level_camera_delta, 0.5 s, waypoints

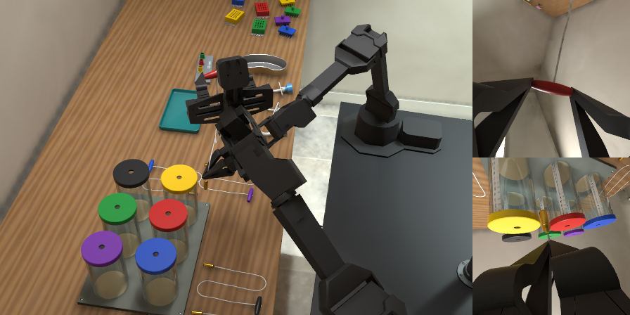R -59 1018 961, -81 52 -28, 36 6 -93, 0. L -26 642 863, -27 1 96, -96 4 -27, 49. Camera 1241, 1 71 71, 100 -1 0

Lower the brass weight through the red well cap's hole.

R427471445491499509500 L491451416514487506490
